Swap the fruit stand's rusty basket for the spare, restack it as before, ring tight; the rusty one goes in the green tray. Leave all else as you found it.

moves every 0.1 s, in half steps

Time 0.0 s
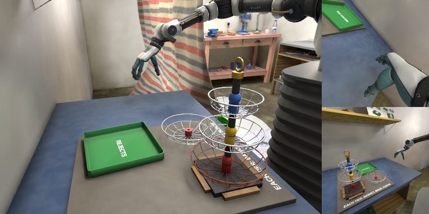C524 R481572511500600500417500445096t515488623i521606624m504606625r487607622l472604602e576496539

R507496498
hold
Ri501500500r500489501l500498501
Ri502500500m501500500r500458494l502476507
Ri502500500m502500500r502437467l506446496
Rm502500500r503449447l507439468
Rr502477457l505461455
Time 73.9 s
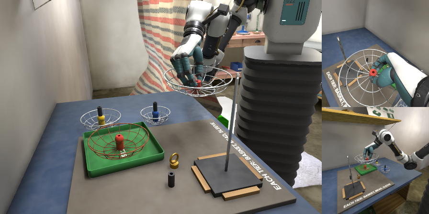C524 R524545402526593473426500433016t515530624i525562626m506560626r490543556l478541551e548558492

R515400440500494500500
R516400438499494502500
R521404435497494501500
R528410433497494501500
R537418430500496500500
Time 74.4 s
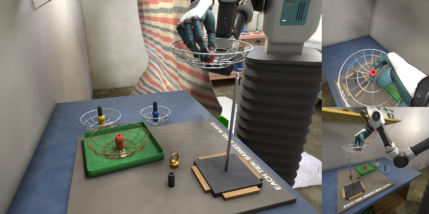C524 R528522385527593474430500429016t515530624i525562626m506560626r490543556l478541551e556544461

R547440431500496500500
R559470435
R555502446499496502500
R544526462
R525536481498498499500
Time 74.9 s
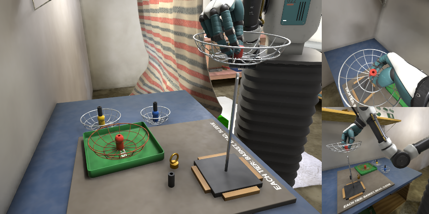C524 R540520371527593475432500427016t515530624i525562626m506560626r490543556l478541551e571535447

R513536494498498499500i497488496
R506522502
hold
hold
R504496501
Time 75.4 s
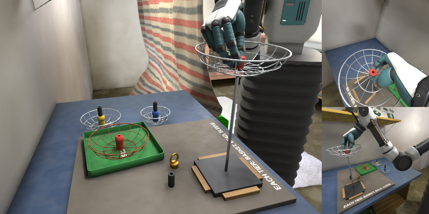C524 R540524371528593475433500426016t515530624i524562626m506560626r490543556l478541551e573539449

hold
hold
R503502505494500498500
R503508505488500498500
R503512505490500499500
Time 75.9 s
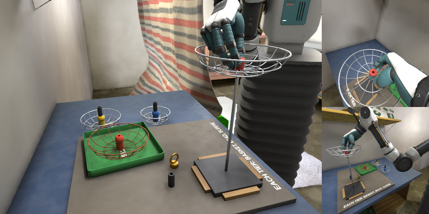C524 R540525371529591470433497426016t515530624i524562626m506560626r490543556l478541551e572541451

R503512503
R503514503
R503518503
R503518503
R503522503
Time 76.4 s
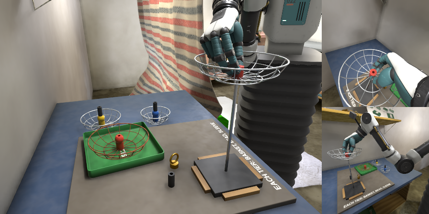C524 R540530371529591469433496426016t515530624i524562626m506560626r490543556l478541551e573544453

R503538503
R503556503
R503574503502500501500
R503584503
R504590501504500501500
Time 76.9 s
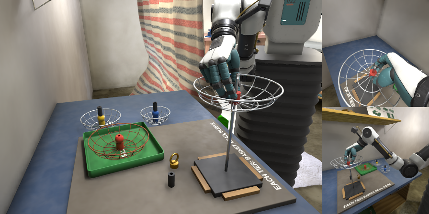C524 R540547371529591470433497426016t515530624i524562626m506560626r490543556l478541551e575551460

R504592501
R504592501502500501500
R503592503502500501500m500495497
R503590503
R504590501502502501500
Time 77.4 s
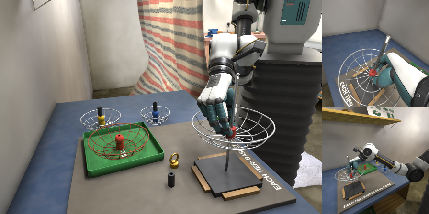C524 R540570371528592473433499426015t515530624i524562626m506559625r490543556l478541551e578559469

R504590501
R504590501502500501500
R503586503502500501500
R503576503502500501500
R503554503
